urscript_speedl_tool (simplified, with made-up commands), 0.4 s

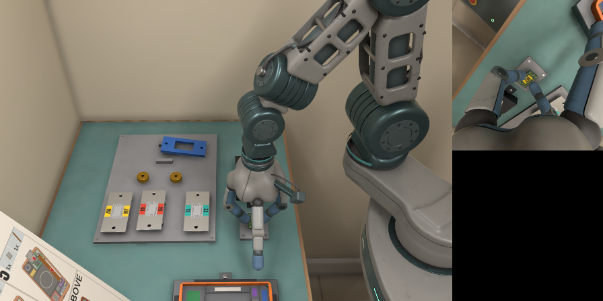R 53 725 586, 0 100 0, -100 0 -1, 16, tips 0 -18 157, 124 0 138, 0 18 157, -124 0 138. Base. Camera 761, 0 68 74, 100 1 0

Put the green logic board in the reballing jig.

speedl(in_tool([0.000, 0.000, -0.002, 0.00, 0.00, 0.00]), a=5)
rq_move(240)
set_thumb([0.000, 0.008, -0.007])
set_index([-0.003, 0.000, 0.003])
set_middle([0.000, -0.013, -0.004])
set_ring([0.003, 0.000, 0.003])
set_base([0.000, 0.000, 0.000])
